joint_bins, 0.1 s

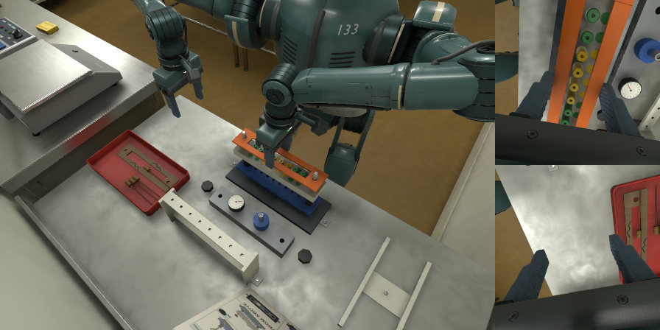R joints 139 67 -125 131 -69 88 -22, 324 -264 223, 0 0 -100, 98 -18 0, 74. L joints 116 16 -107 113 -70 72 -11, 344 5 177, 0 -1 -100, 98 -19 0, 55. Torso joints 364. Base. Camera 741 172 730, -49 -32 -81, -47 88 -6

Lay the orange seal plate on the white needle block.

128 128 128 128 128 128 128 171 126 127 126 129 124 125 130 104 128 128 128 128
